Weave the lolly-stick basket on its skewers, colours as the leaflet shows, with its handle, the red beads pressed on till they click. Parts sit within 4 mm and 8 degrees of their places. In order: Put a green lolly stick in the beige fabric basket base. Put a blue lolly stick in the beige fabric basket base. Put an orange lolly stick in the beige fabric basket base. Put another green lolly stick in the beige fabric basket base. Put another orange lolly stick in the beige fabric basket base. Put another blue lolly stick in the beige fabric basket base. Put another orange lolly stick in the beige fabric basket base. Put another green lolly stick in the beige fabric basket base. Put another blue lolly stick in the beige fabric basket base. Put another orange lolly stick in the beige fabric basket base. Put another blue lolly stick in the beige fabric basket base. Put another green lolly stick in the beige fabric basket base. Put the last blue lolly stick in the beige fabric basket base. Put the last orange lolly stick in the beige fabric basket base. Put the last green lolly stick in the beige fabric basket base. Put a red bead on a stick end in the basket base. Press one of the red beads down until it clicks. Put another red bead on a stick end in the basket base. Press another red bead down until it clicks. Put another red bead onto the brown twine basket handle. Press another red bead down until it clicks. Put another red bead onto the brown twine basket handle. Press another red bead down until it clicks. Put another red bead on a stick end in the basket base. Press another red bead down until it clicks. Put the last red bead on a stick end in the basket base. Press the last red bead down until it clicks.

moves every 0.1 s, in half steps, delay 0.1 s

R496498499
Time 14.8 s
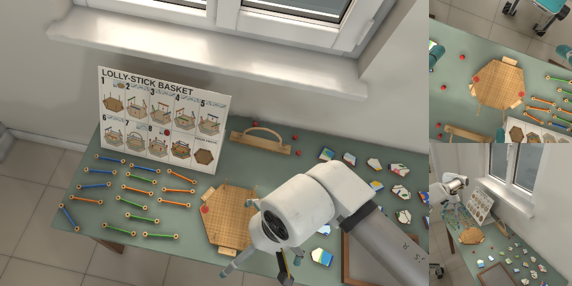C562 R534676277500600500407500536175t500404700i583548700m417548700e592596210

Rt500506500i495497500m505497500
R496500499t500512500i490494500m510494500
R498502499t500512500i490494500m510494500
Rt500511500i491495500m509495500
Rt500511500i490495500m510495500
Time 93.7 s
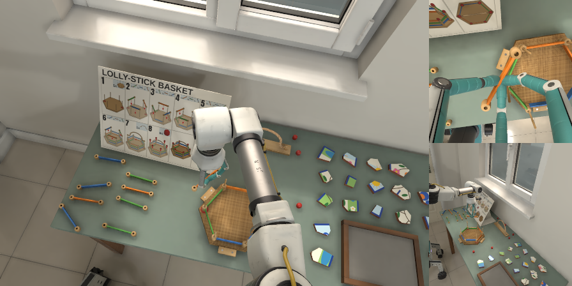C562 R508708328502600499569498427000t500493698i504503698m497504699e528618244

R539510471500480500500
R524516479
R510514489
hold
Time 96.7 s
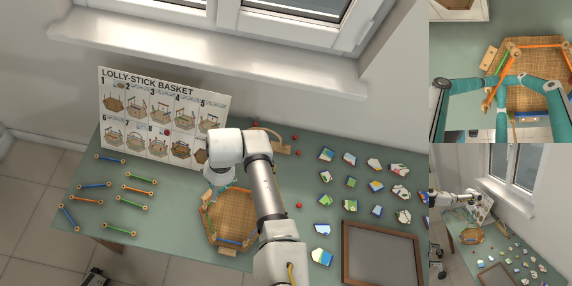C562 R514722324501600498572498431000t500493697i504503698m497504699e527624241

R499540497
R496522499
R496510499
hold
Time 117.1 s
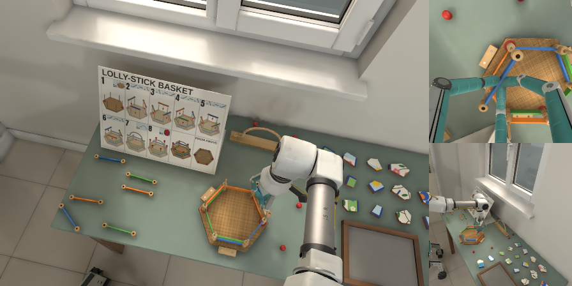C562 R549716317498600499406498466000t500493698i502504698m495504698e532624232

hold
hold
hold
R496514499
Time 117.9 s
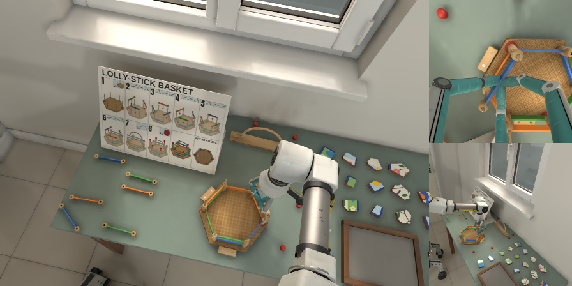C562 R549724317498600499406498466000t500493698i502504698m495504698e530627234

R497542497
R496524499
hold
hold
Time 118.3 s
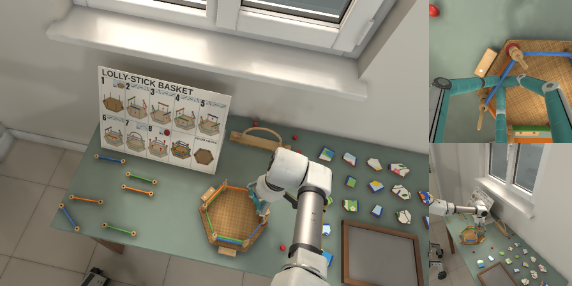C562 R549730317498600499406498466000t500493698i502504698m495504698e528629235

hold
R498498499t500522490i473482484m527484485
R498500499t500508497i490494496m510494496
R498498499t500499500i501500500m499500500
Rt500499500i501500500m499500500
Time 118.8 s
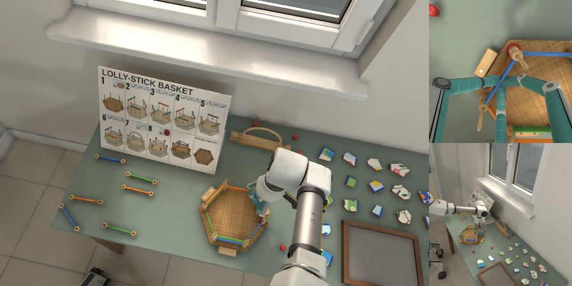C562 R549730317498600499406498466002t500492698i503505699m494505698e528630235

R498496499t500499500i501500500m499500500
R498492499t500498500i501500500m499500500
R496474499t500494500i506503500m495502500
R490452499t500489501i514506500m492504501
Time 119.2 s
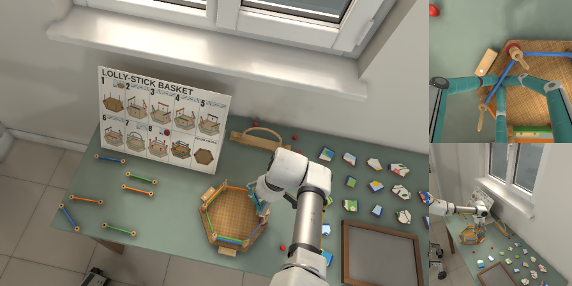C562 R549729317498600499406498466008t500488698i506506699m491506698e528629235

R472428501500494500500t500492501i512505500m492504501
R448416503500488500500t500497501i506502500
R415420509500478500500
R388430513500470500500
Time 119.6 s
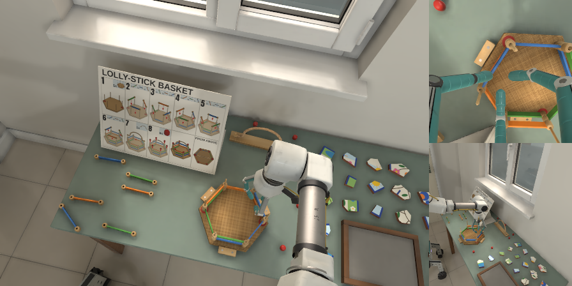C562 R542718318498600500408498461027t500480699i517510699m484510699e531625232

R366446516500462500500m499500500
R357460517500460500500
R353472517500458500500
R353482517500458500500
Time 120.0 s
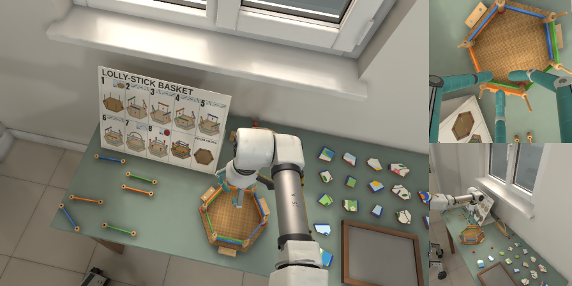C562 R521711321499600500418499442027t500480699i517510699m483510699e531624233

R351490517500458500500
R351496517500460500500
R348500518500460500500
R350504519500460500500
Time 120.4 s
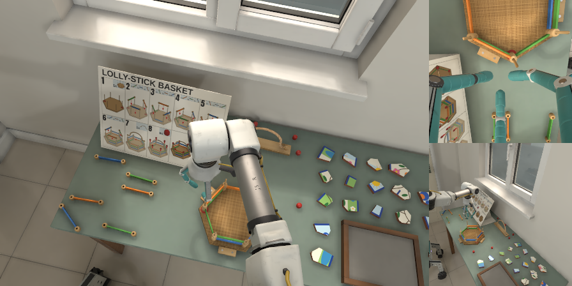C562 R497710324500600500434499425027t500480699i517510699m483510699e526626241

R353512517500458500500
R353518517500458500500
R353528515500458500500
R357538517502460501500
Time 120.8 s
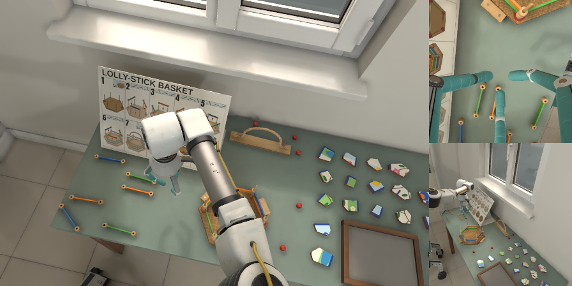C562 R474713327500600500453500412027t500480699i517510699m483510699e518630251

R366556516502460501500
R379572514502464501500
R406584510500472500500
R437584506501482498500
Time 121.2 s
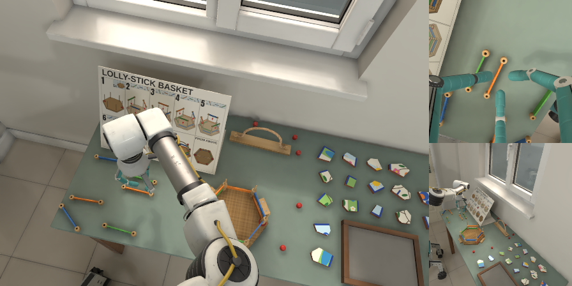C562 R454723330500600500472500404027t500480699i517510699m483510699e506636260

R465574503503490499500
R483556501
R492534499502498501500
hold
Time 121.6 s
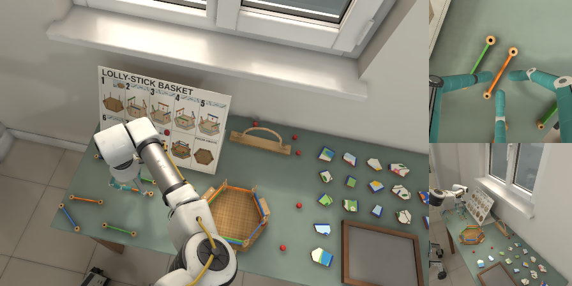C562 R450734330500600500476500403027t500480699i517510699m483510699e501640261

hold
hold
hold
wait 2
R498514499t500504500i497498500m504498500
